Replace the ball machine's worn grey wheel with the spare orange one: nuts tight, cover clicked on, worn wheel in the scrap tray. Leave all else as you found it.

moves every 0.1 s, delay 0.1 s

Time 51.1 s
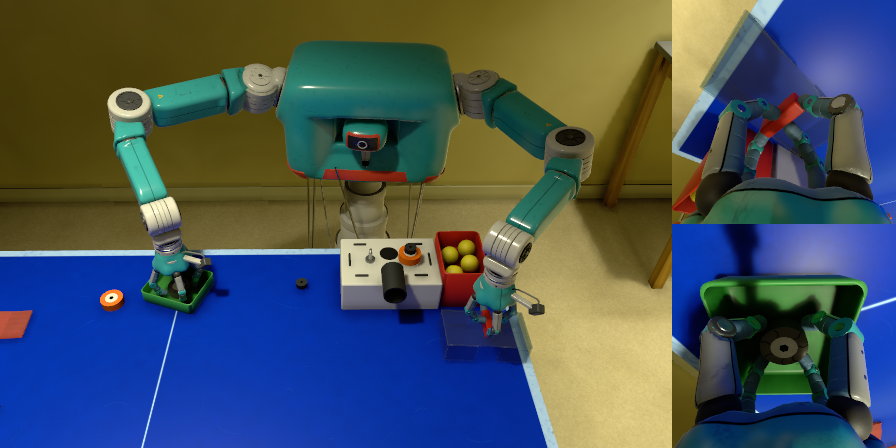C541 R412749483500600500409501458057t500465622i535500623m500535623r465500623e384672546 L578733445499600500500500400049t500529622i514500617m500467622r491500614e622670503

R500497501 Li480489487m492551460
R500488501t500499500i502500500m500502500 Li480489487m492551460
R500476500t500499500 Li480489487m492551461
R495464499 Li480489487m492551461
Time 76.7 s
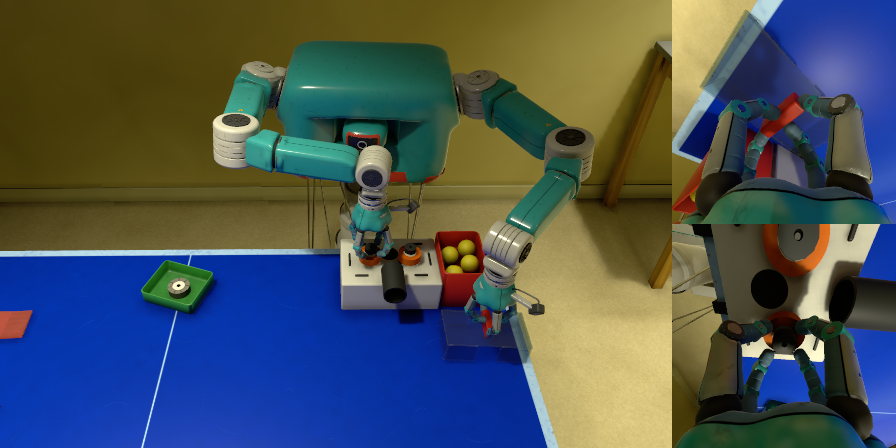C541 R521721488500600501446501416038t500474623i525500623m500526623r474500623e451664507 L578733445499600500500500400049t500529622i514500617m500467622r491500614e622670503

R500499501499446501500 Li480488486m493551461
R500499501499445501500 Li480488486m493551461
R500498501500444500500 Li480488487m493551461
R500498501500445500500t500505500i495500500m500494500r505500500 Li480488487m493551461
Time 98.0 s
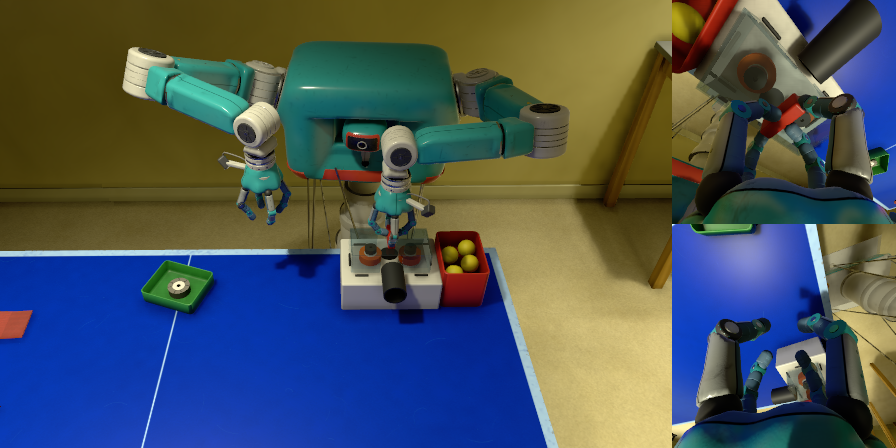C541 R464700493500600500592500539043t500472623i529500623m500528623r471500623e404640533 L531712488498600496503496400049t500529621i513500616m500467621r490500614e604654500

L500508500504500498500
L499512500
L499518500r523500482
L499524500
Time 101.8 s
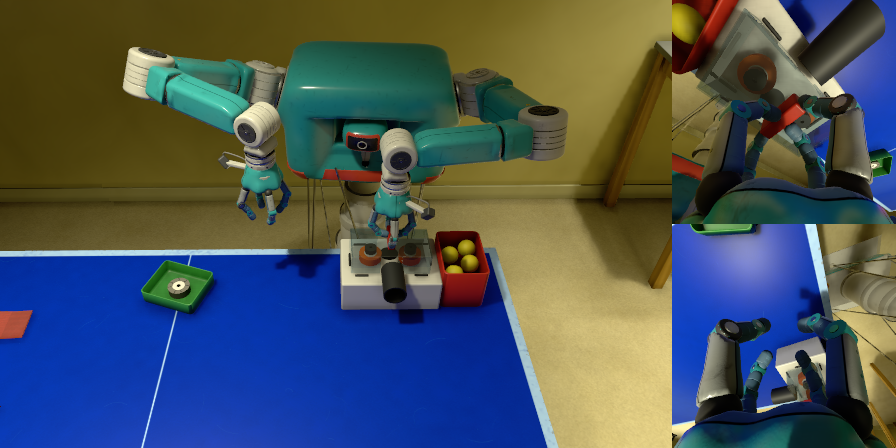C541 R464700493500600500592500539043t500472623i529500623m500528623r471500623e404640533 L531713488500600499503499400049t500529621i513500616m500467621r490500614e603655500

L500518501
L500524501
L500525501r522500483
L500523501
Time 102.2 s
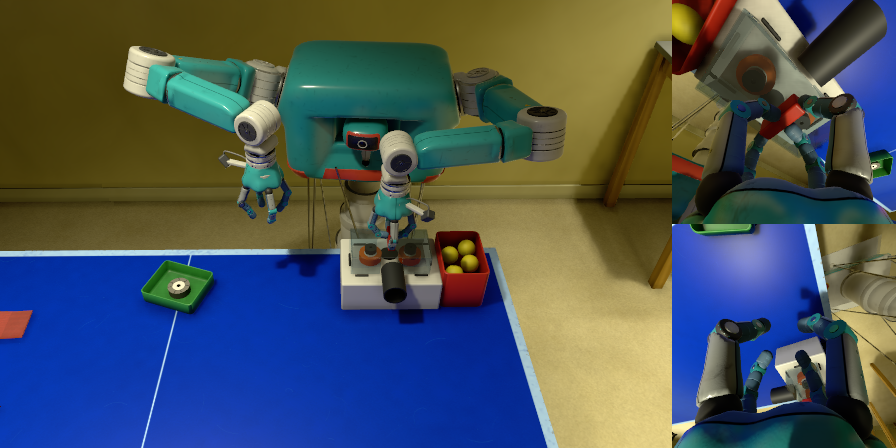C541 R465699493500600500592500539043t500472623i529500623m500528623r471500623e404640533 L531713487499600498503498400048t500528621i514500615m500467621r490500613e603656500

L500516501
L500509501
L500504501
L500500501
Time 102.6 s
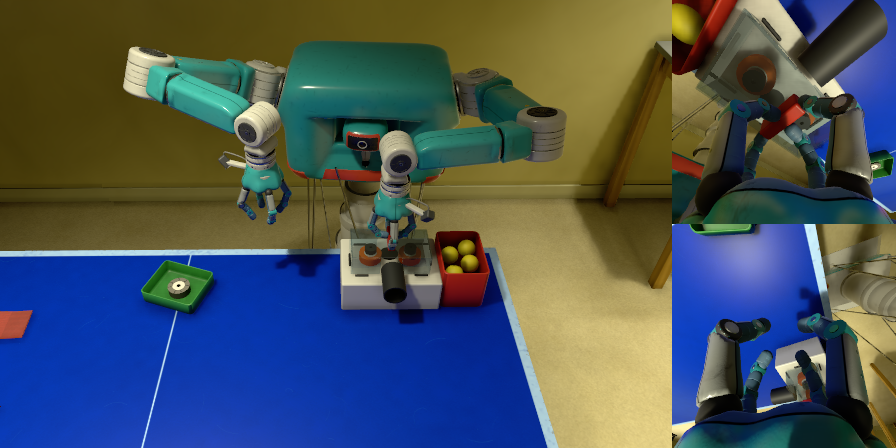C541 R464700493500600500592500539043t500472623i529500623m500528623r471500623e404640533 L531713487500600499503499400048t500528621i513500615m500467621r490500614e603656500

hold
L500501501
hold
Lr523500482
L500499501
L500493501
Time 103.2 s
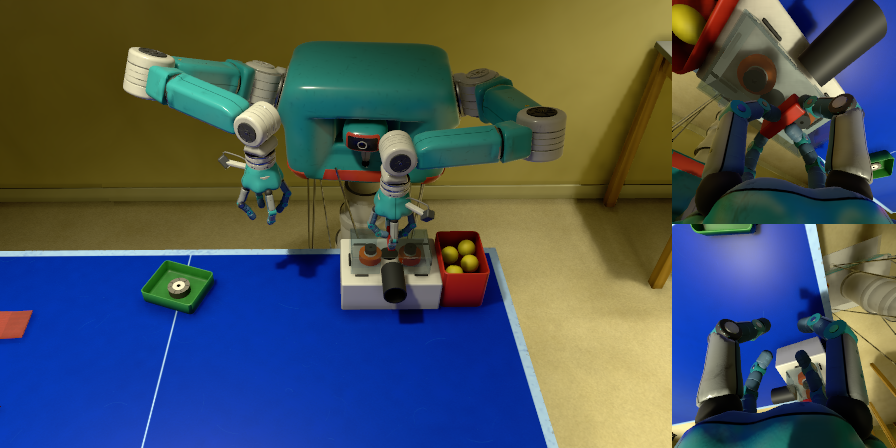C541 R464699493500600500592500539043t500472623i529500623m500528623r471500623e404640533 L531713487500600500503500400049t500528621i513500616m500467621r490500614e603655500

L500486501
L500487501
Lr523500481
hold
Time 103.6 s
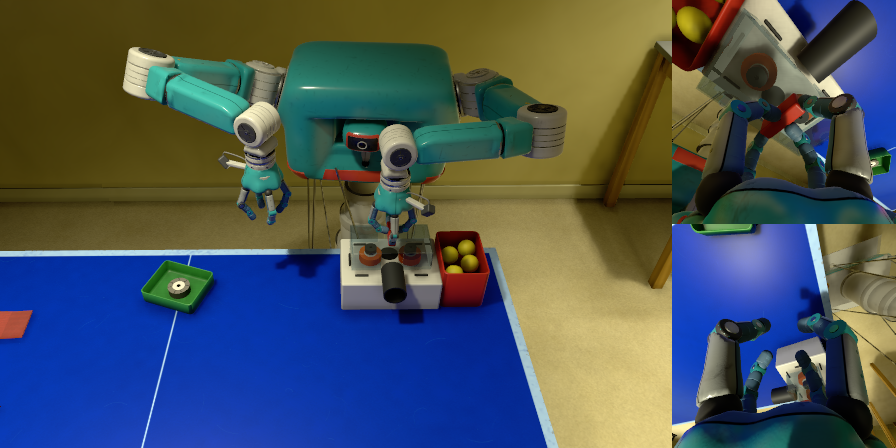C541 R464699493500600500592500539043t500472623i529500623m500528623r471500623e404640533 L531709487500600500503500400049t500528621i513500616m500466621r490500614e602654500

hold
L499499504495500501500
L499501506490501501500
L500502505492501501500
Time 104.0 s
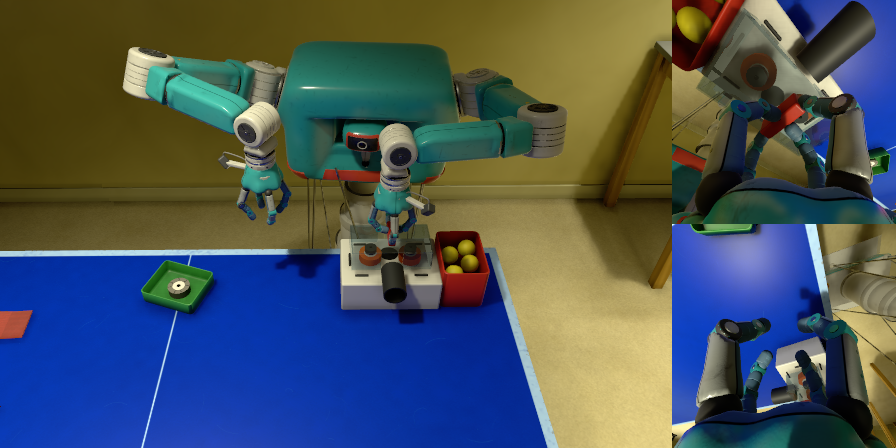C541 R464700492500600500592500539043t500472623i529500623m500528623r471500623e404640533 L531709488499600495503495400049t500528621i513500616m500466621r490500614e603653500

L500504502r524500480
L500505501
L500504501
L500501503501501500500
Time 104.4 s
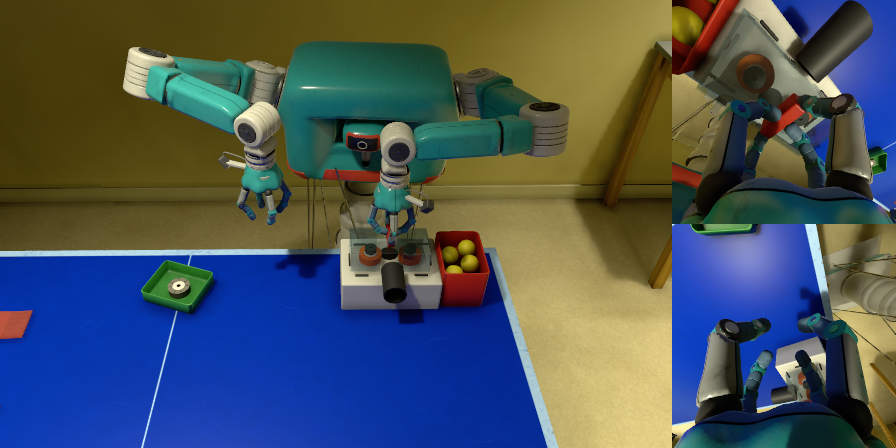C541 R464700492500600500592500539043t500472623i529500623m500528623r471500623e404640533 L531712488499599490502490401049t500528621i513500616m500466621r490500614e604653500

L501501504503500500500
L503501501504500500500
L505501499505500500500
L504503499505500499500
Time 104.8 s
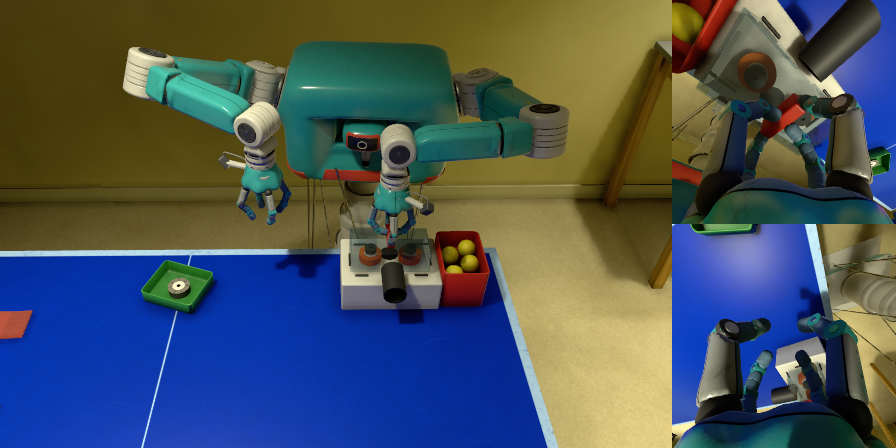C541 R464700493500600500592500539043t500472623i529500623m500528623r471500623e404640533 L531712489499600493502493400049t500529621i513500616m500467621r490500614e604654500

L501505499505500498500
L499506499
L499509500502500499500
L500513501
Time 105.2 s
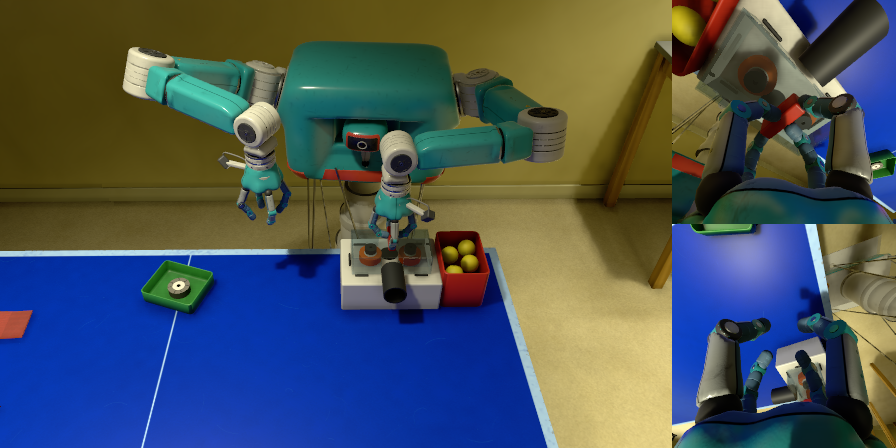C541 R464700493500600500592500539043t500472623i529500623m500528623r471500623e404640533 L531713488500600500501500400049t500528621i513500616m500466621r490500614e603656500

L500518500
L500518501r523500482
L500516501
L500511501
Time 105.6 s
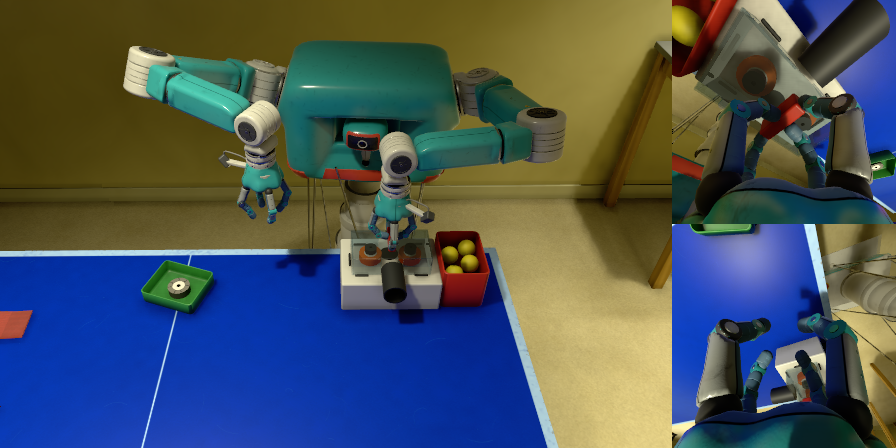C541 R464699493500600500592500539043t500472623i529500623m500528623r471500623e404640533 L531714487500600499501499400048t500528621i514500615m500466621r490500614e603656499

L500505501
L500500501
L500497501
L500496501
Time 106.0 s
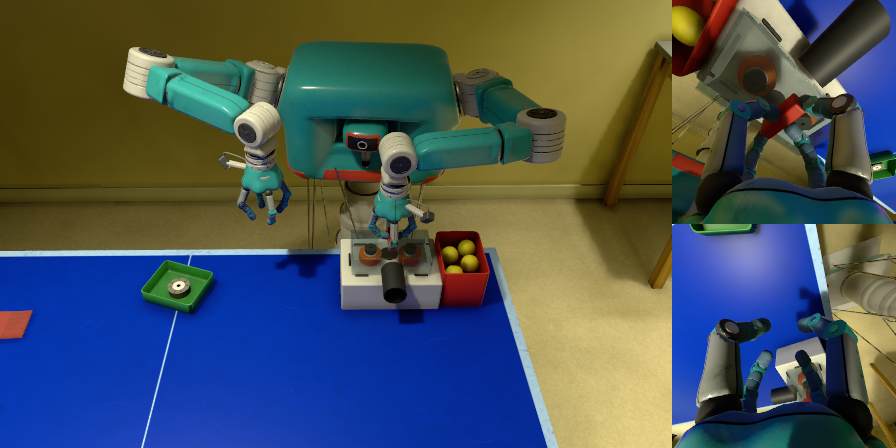C541 R464700493500600500592500539043t500472623i529500623m500528623r471500623e404640533 L531713487500600500501500400049t500528621i513500616m500466621r490500614e603656499

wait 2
L500498501t500480491i485500490m500530487r513500491
L500499501t500500499i499500500m500501500r501500500
Lt500501500i501500500m500499500r499500500
Lt500502500i502500500m500498500r498500500
L500500501t500503500i503500500m500498500r497500500
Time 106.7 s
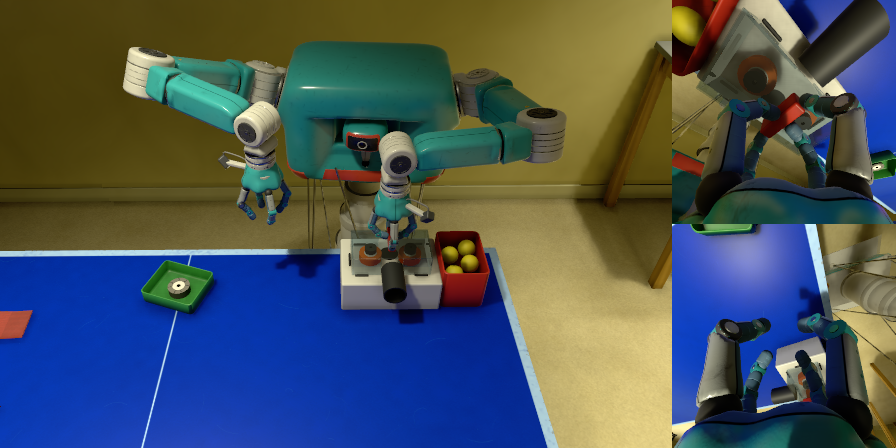C541 R464700493500600500592500539043t500472623i529500623m500528623r471500623e404640533 L531713487500600500501500400054t500531622i515500617m500464622r488500615e603656499

L500498501t500508500i514500503m500493500r485500504
L500487501t500514501i526500506m500487501r472500507
L501474501t500510501m500490501r474500506
L507462504t500505501i516500503m500496501r481500504
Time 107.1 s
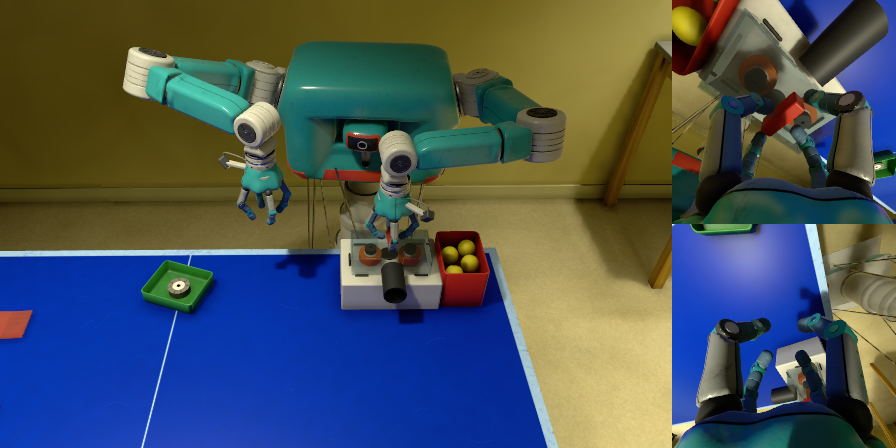C541 R464700492500600500592500539043t500472623i529500623m500528623r471500623e404640533 L531710487500600501501500400073t500542622i532500621m500455623r470500621e603653500

L516457508i508500501m500502500
L530466514t500501501r495500501
L542479519m500502500r497500500e542487517
L547488521
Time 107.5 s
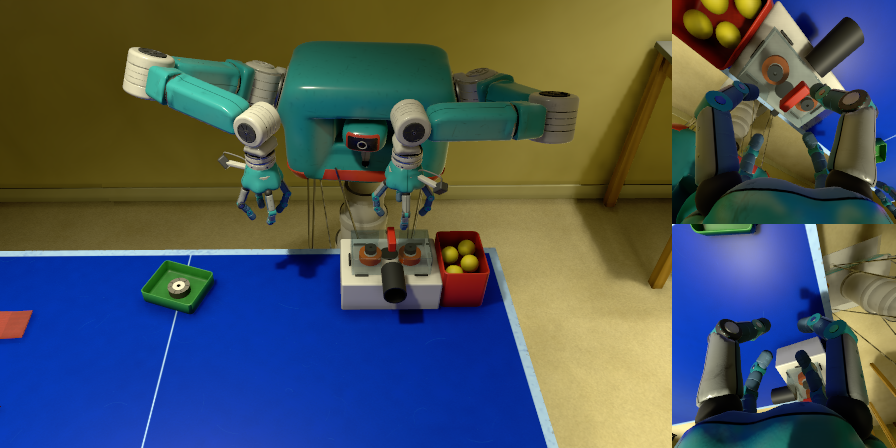C541 R464700493500600500592500539043t500472623i529500623m500528623r471500623e404640533 L541695491500600500501500400076t500545623i543500623m500455623r457500623e615646506

L545491521i501500500
L536494517
L525494512
L513496507
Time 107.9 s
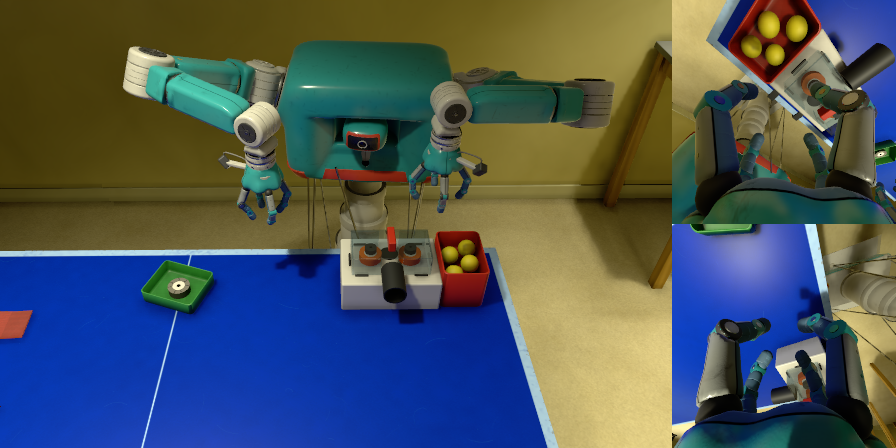C541 R464700493500600500592500539043t500472623i529500623m500528623r471500623e404640533 L559692499500600500501500400076t500545623i544500623m500455623r456500623e630645514

hold
hold
hold
hold
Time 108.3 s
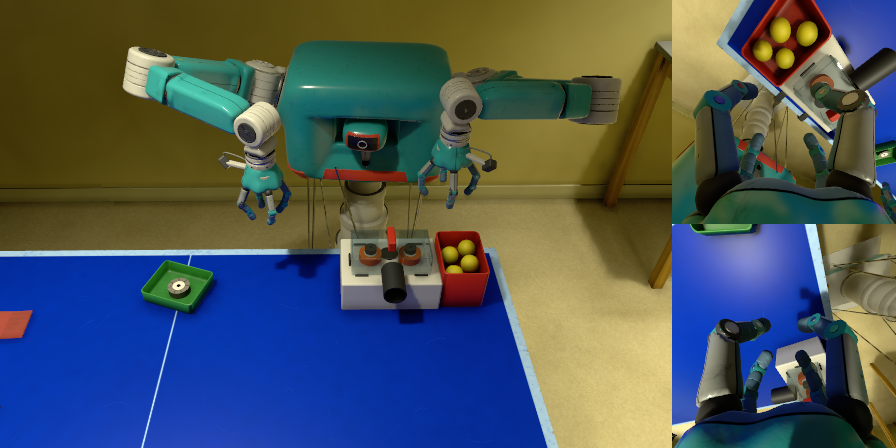C541 R464700493500600500592500539043t500472623i529500623m500528623r471500623e404640533 L561691500500600501501501400076t500545623i544500623m500455623r455500623e631645514

L500499501
hold
hold
hold
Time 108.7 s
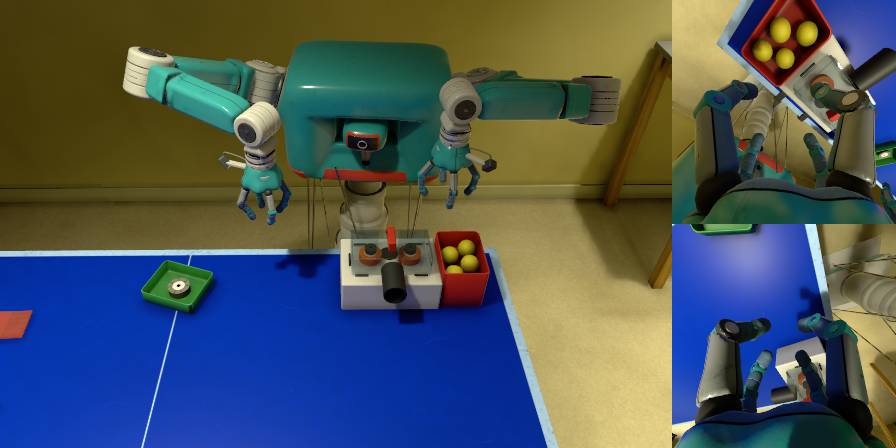C541 R464700493500600500592500539043t500472623i529500623m500528623r471500623e404640533 L561691500500600501501501400076t500545623i544500623m500455623r455500623e631645514

hold
hold
hold
hold
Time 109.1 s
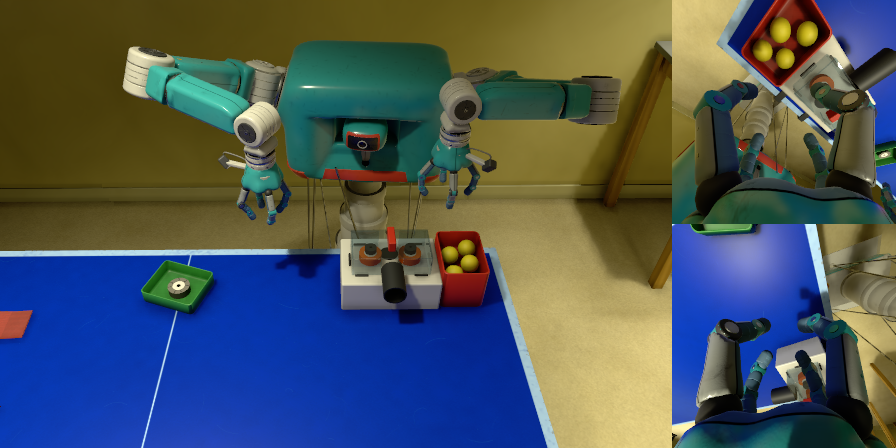C541 R464700493500600500592500539043t500472623i529500623m500528623r471500623e404640533 L561691500500600501501501400076t500545623i544500623m500455623r455500623e631645514

done
